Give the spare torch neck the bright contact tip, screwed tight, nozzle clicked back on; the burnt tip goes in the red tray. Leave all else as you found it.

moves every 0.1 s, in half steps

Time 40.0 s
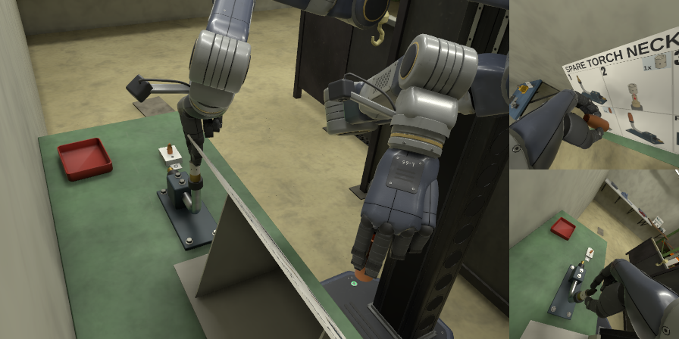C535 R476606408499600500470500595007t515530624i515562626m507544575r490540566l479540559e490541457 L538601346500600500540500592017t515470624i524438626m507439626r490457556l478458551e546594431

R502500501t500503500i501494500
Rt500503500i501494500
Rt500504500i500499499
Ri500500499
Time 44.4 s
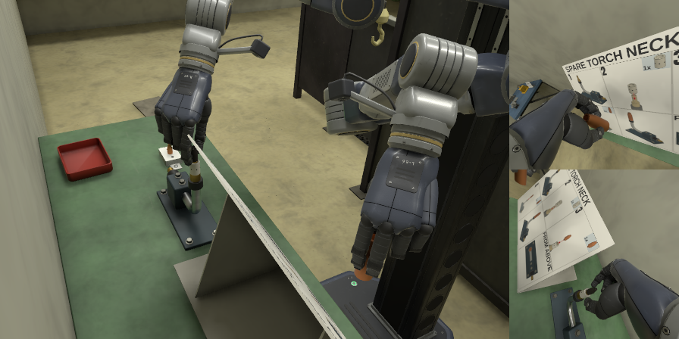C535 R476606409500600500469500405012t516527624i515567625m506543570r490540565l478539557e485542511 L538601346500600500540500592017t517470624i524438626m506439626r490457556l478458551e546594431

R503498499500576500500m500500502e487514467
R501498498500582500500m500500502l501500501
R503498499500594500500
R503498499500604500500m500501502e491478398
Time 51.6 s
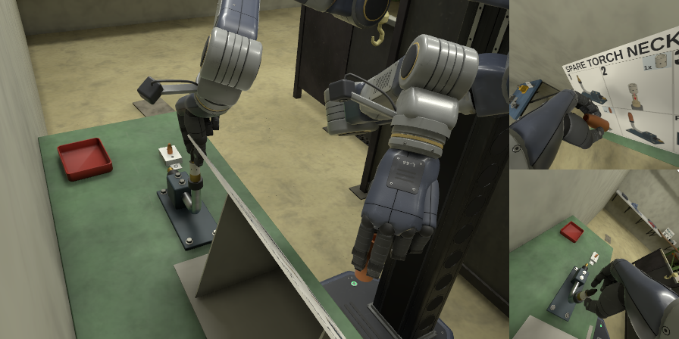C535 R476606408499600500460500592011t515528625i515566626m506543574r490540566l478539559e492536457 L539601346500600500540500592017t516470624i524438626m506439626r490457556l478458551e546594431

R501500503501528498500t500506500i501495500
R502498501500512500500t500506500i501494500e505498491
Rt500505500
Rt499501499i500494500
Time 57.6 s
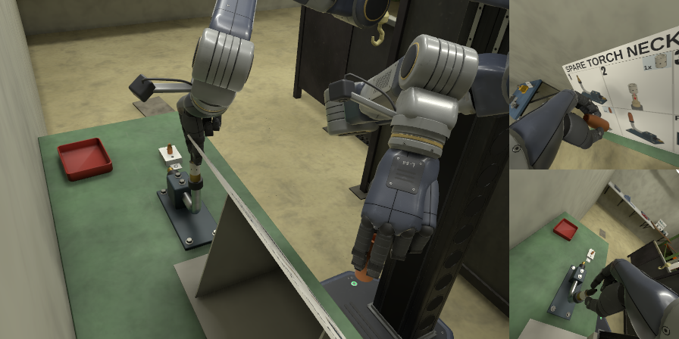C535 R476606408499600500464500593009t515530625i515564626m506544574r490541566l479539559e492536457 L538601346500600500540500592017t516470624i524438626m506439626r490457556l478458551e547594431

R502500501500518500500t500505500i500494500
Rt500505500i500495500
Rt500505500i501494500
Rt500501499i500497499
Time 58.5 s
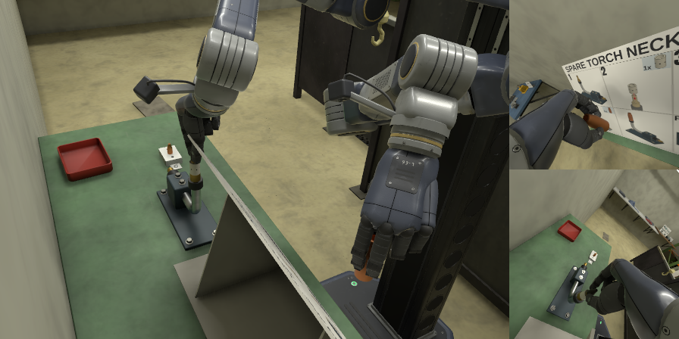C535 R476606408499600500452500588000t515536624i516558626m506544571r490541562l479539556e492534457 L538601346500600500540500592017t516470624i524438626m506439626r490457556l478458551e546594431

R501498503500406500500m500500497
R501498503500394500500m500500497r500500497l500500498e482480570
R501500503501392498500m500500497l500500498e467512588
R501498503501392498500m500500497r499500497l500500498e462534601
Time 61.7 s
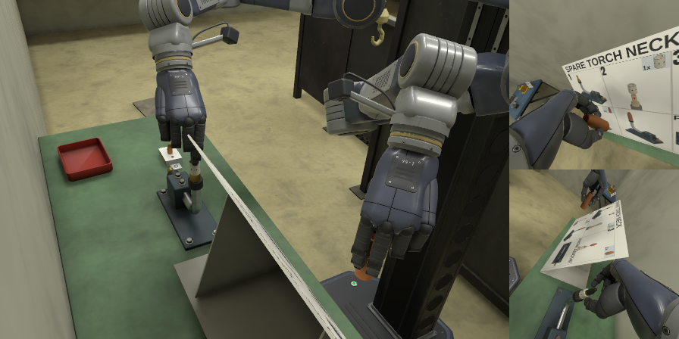C535 R476605409500600500521500402012t516528624i515567626m507544570r490541562l478539557e482559507 L538601346500600500540500592017t515470624i524438626m506439626r490457556l478458551e546594431

R503500499500584500500m500501504r500500502l501500504
R503500499500576500500m500500502r500500502l500500502
R504498500498572499500m500500502r500500502e510444497
R504500501498572499500r500500502e501480487
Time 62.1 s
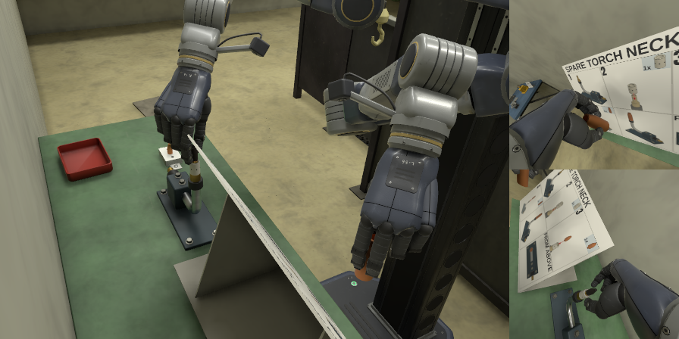C535 R476606409500600501471500404013t515527624i515566625m507544573r490541564l478539559e485543511 L538601346500600500540500592017t515470624i524438626m506439626r490457556l478458551e546594431

R504500500500576500500m499500502r500500502e488516474
R503498499500580500500
R501498498499590502500
R503498499500600500500
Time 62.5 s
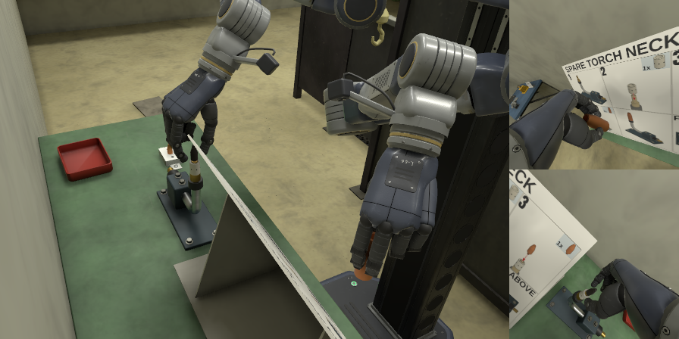C535 R476606409500600500416500446013t515527624i515566625m506544574r490541566l478539559e483543503 L538601346500600500540500592017t515470624i524438626m506439626r490457556l478458551e546594431

R503498499500608500500e492486390 Lt502486496
R503498499502610501500
R504498500502610501500e505504384
R506500500503610499500e515498392
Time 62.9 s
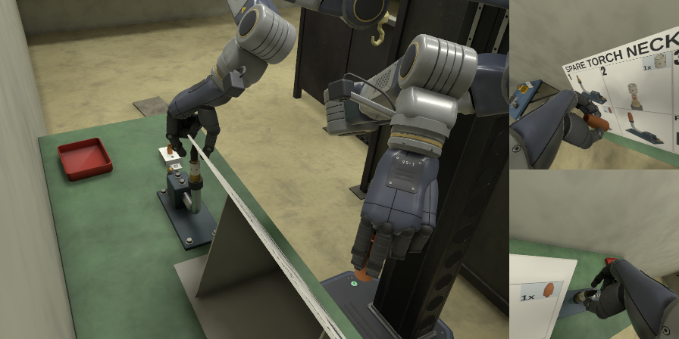C535 R476605408500600499403500525013t515527624i515566625m506544574r490541566l478539559e483542480 L538601346500600500540500592017t515470624i524438626m506439626r490457556l478458551e547594431

R506502502503610499500e529470400
R504500501503610499500e537464407
R504496500502598501500e532480427
R504496500500580500500t500501500i500501500e525492445
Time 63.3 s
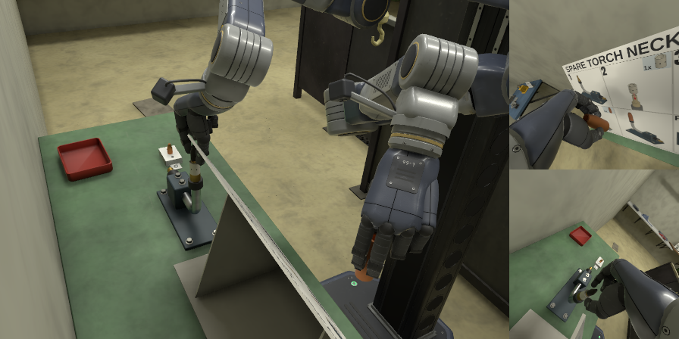C535 R476606408499600500448500585013t515527624i515566625m506544574r490541566l478539559e490537461 L538601346500600500540500592017t516470624i524438626m506439626r490457556l478458551e546594431

R502498501500558500500t500505500i500497500e518496464
R502498501500538500500e514496475
R502498501501522498500t500505500i500496500
R502498501t500504500i500496500e505498493
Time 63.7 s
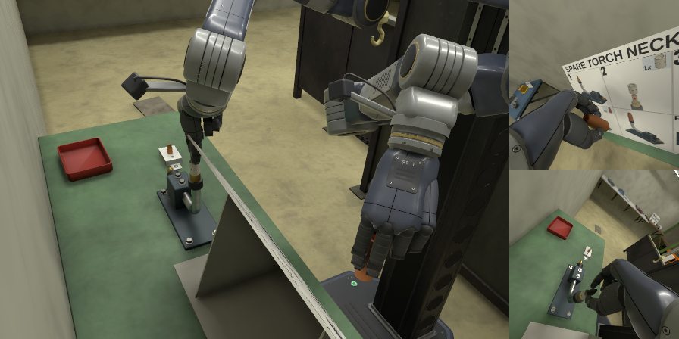C535 R476605408500600500472500596006t515533624i515563625m506544574r490541566l478539559e493535455 L538601346500600500540500592017t516470624i524438626m506439626r490457556l478458551e546594431

Rt500504500i500496500
Rt500504500i500496500
Rt500505500i501496500
Rt500501500i500499500
R501500503t500505498i501495498m500500499r500500499
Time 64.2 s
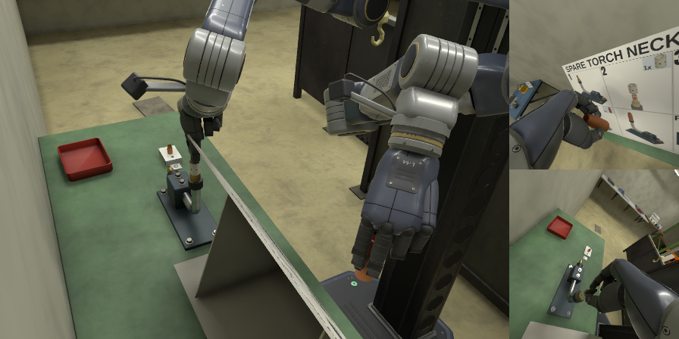C535 R476605408500600500472500596002t515535625i516560626m506544574r490541566l478539559e493535455 L538601346500600500540500592017t516470624i524438626m506439626r490457556l478458551e546594431

R500500504t500510496i501490496m500500497r500500497l501501498
Rt501513495i502488496
Ri501490497m500500497r500500497l501501497
Rt501514496m500500497r500500497
Rm500500497l500500498
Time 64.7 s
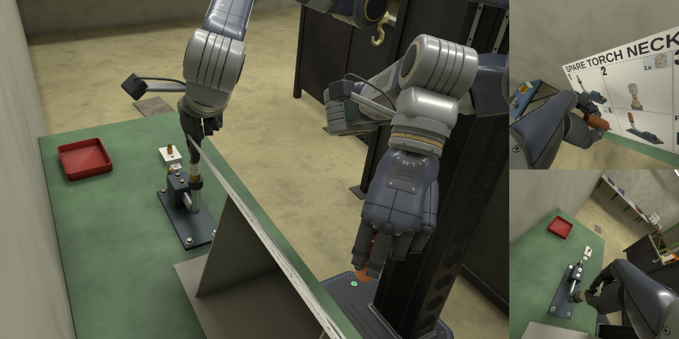C535 R476605408500600500472500596001t515536624i516558625m506544571r490541562l479540556e493535455 L538601346500600500540500592017t516470624i524438626m506439626r490457556l478458551e546594431

R501500503499492502500m500500497r500500497l500500498
R501500503499464502500t501513495m500500497l500500498
R500498504500434500500e498472529
R500500504500410500500i502490496m500500497r500501497l500501498
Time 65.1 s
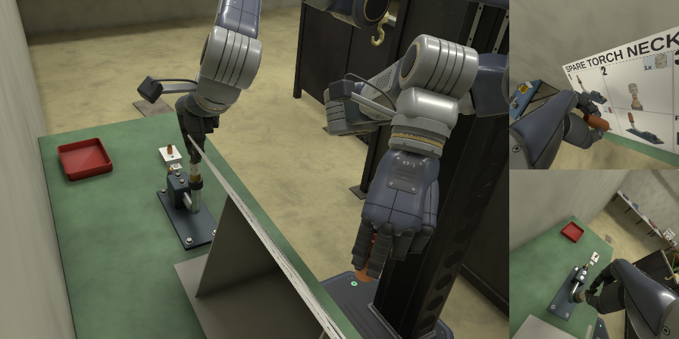C535 R476605409500600500448500585001t515536624i516558625m506545567r490541559l479540554e493531459 L538601346500600500540500592017t516470624i524438626m506439626r490457556l478458551e546594431

R500500504500396500500e482484566
R500500504500392500500m500500497l500501498e470506585
R499500504500390500500e464528600
R499500502500390500500t501513496i501491497m500501498r499501499l500501499e464546612
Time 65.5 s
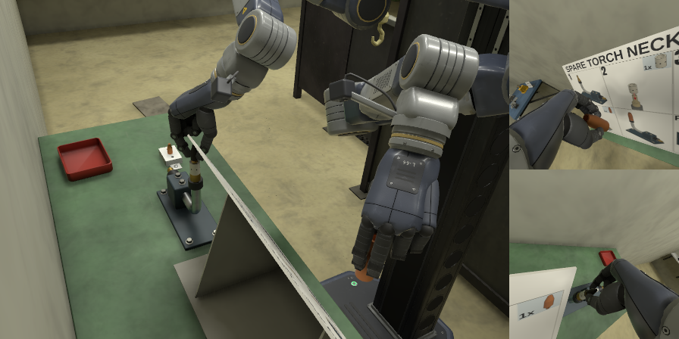C535 R476606409500600500402500521001t516535624i516558624m506545564r490541557l478541552e487531476 L539601346500600500540500592017t516470624i524438626m506439626r490457556l478458551e546594431

R499498502500390500500
R499498502500390500500
R501498503500394500500e503522610
R501498503498404499500
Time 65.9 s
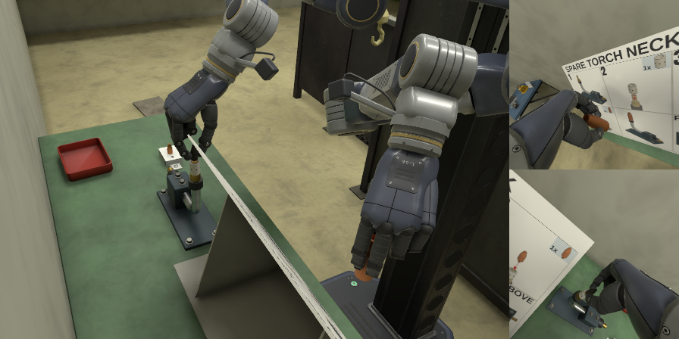C535 R476605409500600501418501442001t517536624i516559625m506546563r489542556l478542551e484538500 L538601346500600500540500592017t516470624i524438626m506439626r490457556l478458551e546594431

R499500502498416499500e506534569
R500498500498422499500
R500498500498426499500
R500498500498426499500t499511496i502488496r500501500e495558518
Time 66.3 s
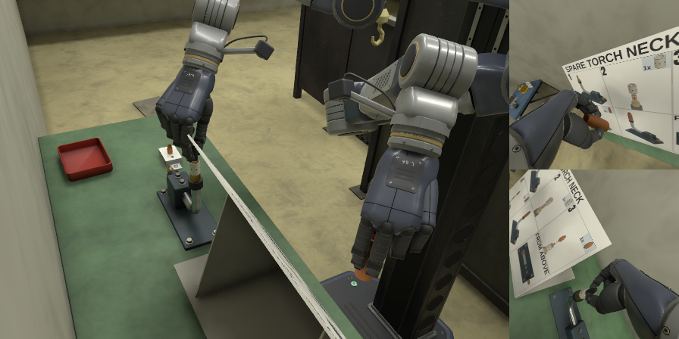C535 R476605409499600501466501406001t517537624i516560625m506546563r489542556l478542551e485546511 L538601346500600500540500592017t516470624i524438626m506439626r490457556l478458551e546594431

R500500500498424499500e493556502
R500500500498422499500
R500498500501418498500e484558464
R501498498501408498500
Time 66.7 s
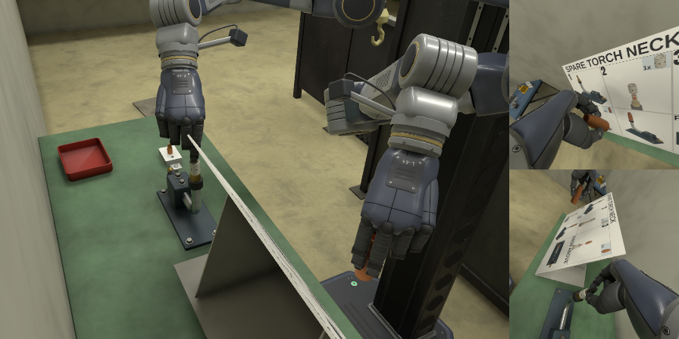C535 R476605409499600500525500403000t517537624i516560625m506546563r490543556l478542551e483558509 L538601346500600500540500592017t516470624i524438626m506439626r490457556l478458551e547594431

R503500499501396498500e482528412
R503500499501392498500
R503498499502390501500e494496386
R504498500502400501500
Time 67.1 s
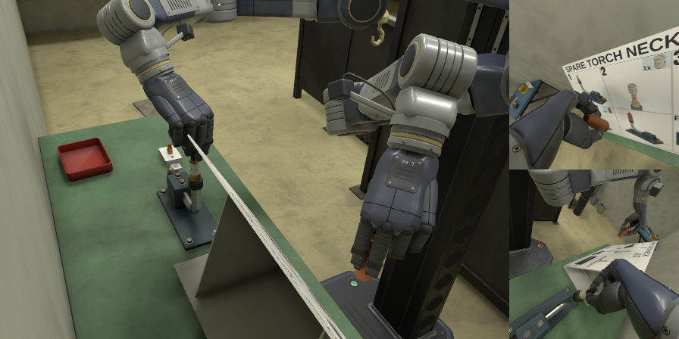C535 R476605409500600500581500441000t517537624i516560625m506546563r490543556l478542551e480562488 L538601346500600500540500592017t516470624i524438626m506439626r490457556l478458551e546594431

R504498501502414501500t499509497i502489496
R504498501500446500500t500504499i501495499
R504498501500484500500t501500500i500501500e502490477
R501498503502520501500t500499500i499502500
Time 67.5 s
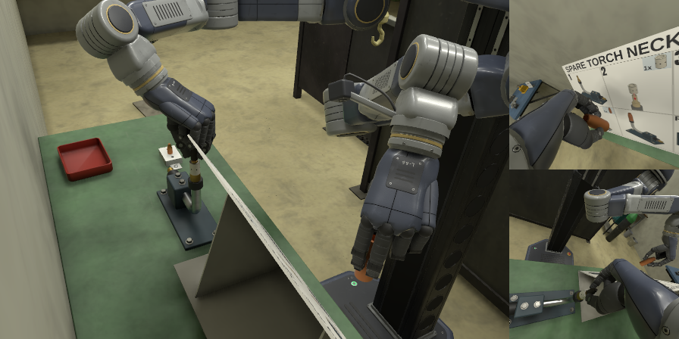C535 R476605408500600500599500489002t516536624i516560625m506546563r490543556l478542551e482560475 L538601346500600500540500592017t516470624i524438626m506439626r490457556l478458551e546594431

R501500503500548500500t500498500i499503500
R502500501500576500500t500497500i500504500e495514581
R502498501500596500500t500494500i500505500m500500502r500499502l500499501
R502498501500606500500t499494500i500503500m500498507r500500504l501498505e505502605
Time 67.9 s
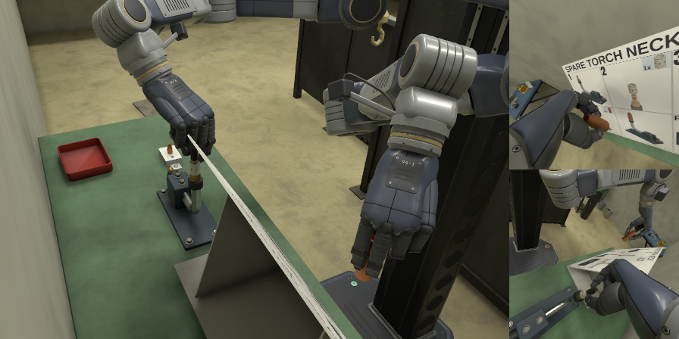C535 R476606409499600501586501449006t516533624i515564625m506546563r490543556l478542551e480562491 L538601346500600500540500592017t516470624i524438626m506439626r490457556l478458551e546594431

R502498501497610501500m500499504r500499505l500499503
R504498501497604501500t499497500m500499506r500499503l501499505e516474587
R504496500497594501500m500500505r500497504l500500503e517438562
R503498499497586501500m500500505l500500502
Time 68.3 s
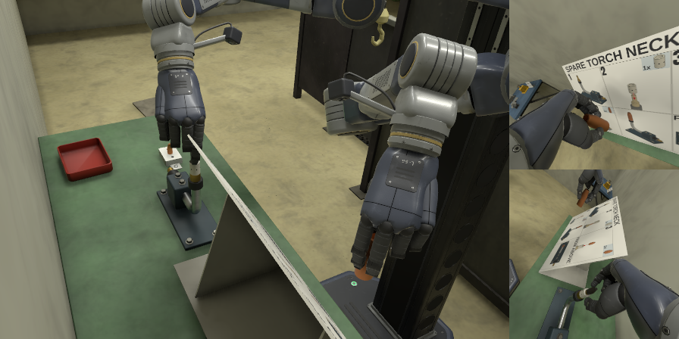C535 R476605409499600501516501401012t515528624i515566625m506544571r490541562l478540557e483555509 L538601346500600500540500592017t516470624i524438626m506439626r490457556l478458551e546594431

R503498499498578499500r500499503l500500502e516418515
R504498500498572499500m500500502e511434498
R504500501500570500500r500500502e502474490
R504500500500574500500r500501501l501499501e490514481
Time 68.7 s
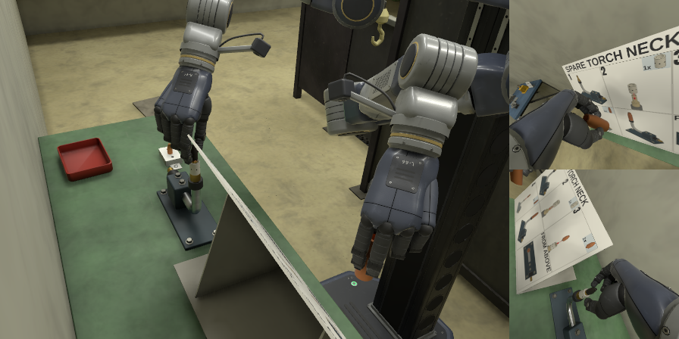C535 R476606409500600501461501408013t515527624i515566625m506544574r490540565l478540559e485542511 L538601346500600500540500592017t516470624i524438626m506439626r490457556l478458551e546594431

R503498499498578499500e487512465
R503498499499582502500
R503498499501592503500
R503498497500602500500e491482398
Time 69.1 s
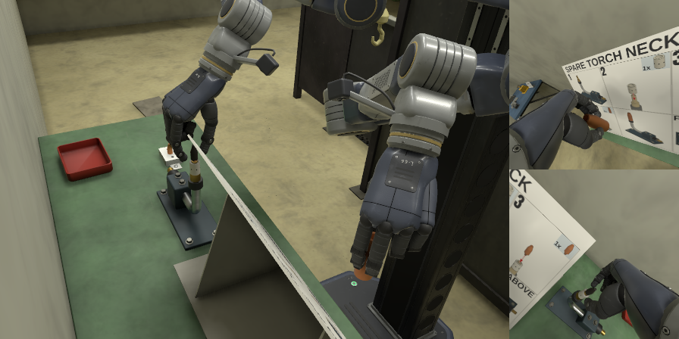C535 R476606409500600500414500449013t515527624i515566625m506543574r490540566l479539560e483542499 L538601346500600500540500592017t516470624i524438626m506439626r490457556l478458551e546594431

R503498499500608500500 Lt503485496m500507497
R504498500502610501500e502498387
R504500500503610499500e509504392
R504500501503610499500e519494398
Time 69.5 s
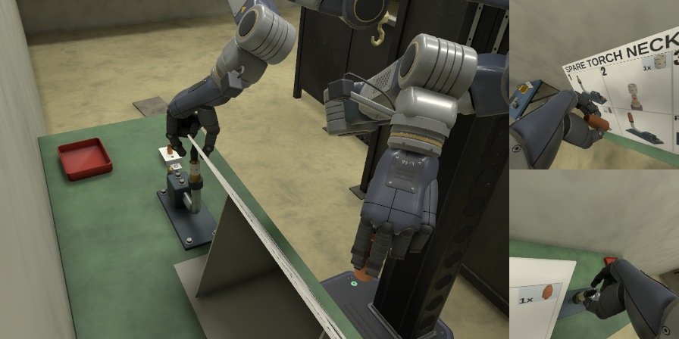C535 R476605409500600499404500528013t515527624i515566625m506543574r490540566l479539560e484541476 L538601346500600500540500592017t517471624i524438626m506440626r490457556l478458551e546594431

R506502502503608499500e531476407
R506498500502604501500e535472419
R504496500500588500500e533476435
R503498499500566500500t500504500i500496500e523490457
